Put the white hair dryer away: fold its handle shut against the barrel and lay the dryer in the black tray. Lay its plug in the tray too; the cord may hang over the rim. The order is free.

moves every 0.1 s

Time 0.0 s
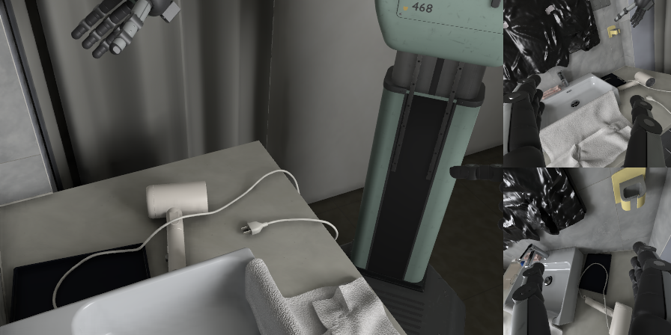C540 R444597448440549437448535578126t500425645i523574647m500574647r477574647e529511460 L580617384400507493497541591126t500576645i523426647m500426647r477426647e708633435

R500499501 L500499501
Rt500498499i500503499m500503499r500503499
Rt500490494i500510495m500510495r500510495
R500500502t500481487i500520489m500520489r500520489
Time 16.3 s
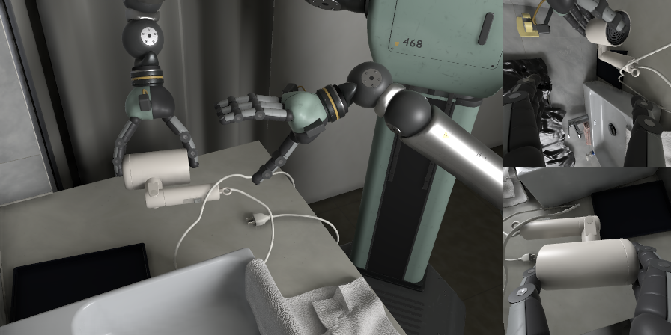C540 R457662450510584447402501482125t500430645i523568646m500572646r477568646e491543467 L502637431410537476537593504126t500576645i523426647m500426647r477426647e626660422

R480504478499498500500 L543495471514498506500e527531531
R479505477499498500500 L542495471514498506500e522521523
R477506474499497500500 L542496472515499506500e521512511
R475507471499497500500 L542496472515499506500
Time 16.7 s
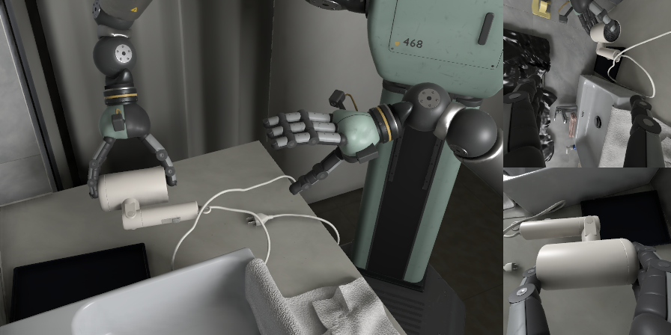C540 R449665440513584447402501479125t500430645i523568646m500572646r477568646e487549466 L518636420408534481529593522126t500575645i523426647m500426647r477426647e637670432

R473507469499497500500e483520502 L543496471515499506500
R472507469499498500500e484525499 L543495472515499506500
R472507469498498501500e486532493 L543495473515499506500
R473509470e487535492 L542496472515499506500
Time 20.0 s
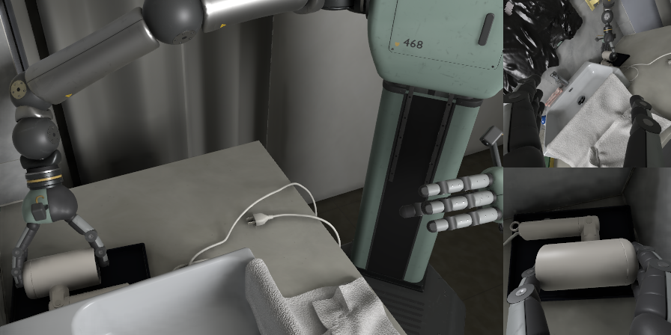C540 R419688409515584447404500472124t500428645i523567646m500570646r477567647e471594465 L564632389402519491508571570126t500575645i523426647m500426647r477426647e674668431

R502499501
hold
hold
R502500501t500529507i500476504m500482506r500476504
Rt500510503i500492502m500494502r500492502
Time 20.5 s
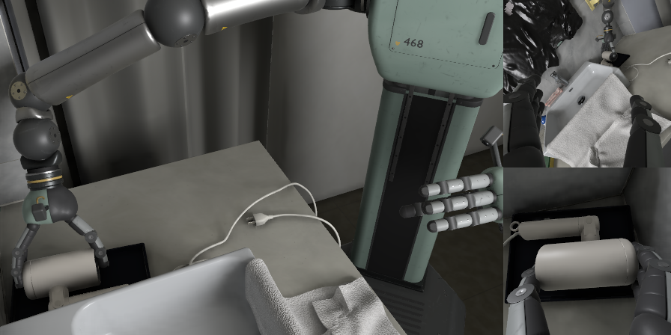C540 R419688409515584447404499472126t500427644i523567646m500572646r477567647e471594465 L564632389402519491508571570126t500575645i523426647m500426647r477426647e674668431

Rt500500501i500501500m500500501r500500501
Rt500500501m500499500r500501500
Rt500501501i500501500m500499501
Rm500498501r500500501
Rt500502502i500502501m500500502r500501501
R502499501500500500500t500498499i500508499m500503499r500507499
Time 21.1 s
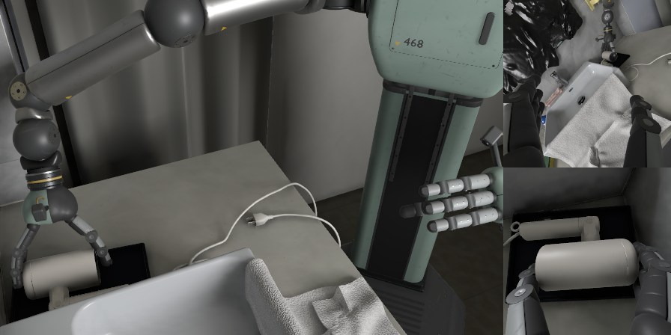C540 R419688409515584447404500471126t500423643i523570646m500575645r477571646e471594465 L564632389402519491508571570126t500575645i523426647m500426647r477426647e674668431

Rt500494497i500512496m500506497r500511496
Rt500494496i500511495m500505497r500511495
Ri500505498r500505498
Rt500498500i500501500m500501500r500500499
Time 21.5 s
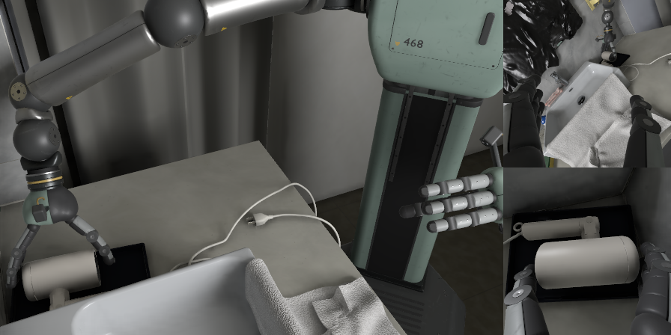C540 R419688409515584447404500471126t500417640i523582642m500582642r477583642e471594465 L564632389402519491508571570126t500575645i523426647m500426647r477426647e674668431

Rt500500501i500498501m500499501
Rm500498501
Rt500502501
hold
R501498502
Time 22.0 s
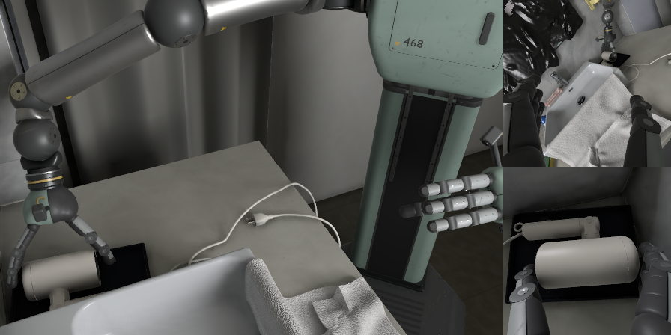C540 R419688409515584447404500471126t500417641i523580643m500581643r477580642e471594465 L564632389402519491508571570126t500575645i523426647m500426647r477426647e674668431

R500492507
R498485513
R496476521500501500500
R495472526500503500500
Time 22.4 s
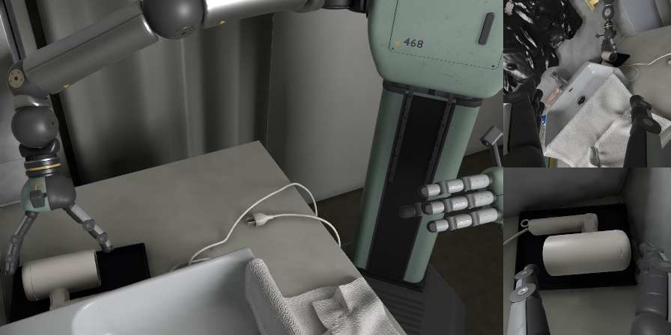C540 R418682414515584447404500472126t500418641i523580643m500580643r477580642e471589466 L564632389402519491508571570126t500575645i523426647m500426647r477426647e674668431

R497479524498509501500
R500490518497514501500
R501497513497517501500
R502500511497518501500
